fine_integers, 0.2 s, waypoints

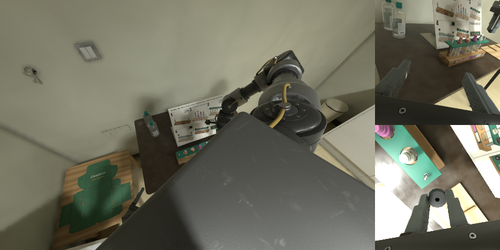R 264 -484 144, 0 0 -100, 67 -75 0, 26. L 295 24 148, 47 -86 -22, -88 -48 0, 83. Base. Head -44 54. Camera 102 -51 865, 42 -41 -81, -70 -72 0
26351,-48411,14408,29337,11182,-19,2603,29468,2368,14764,17666,-10469,14084,8287,0,0,0,-7706,9497

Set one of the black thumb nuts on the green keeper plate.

27264,-45493,16944,22738,21719,28,1668,29450,2363,14707,17637,-10522,14100,8287,1,-3,0,-7682,9490
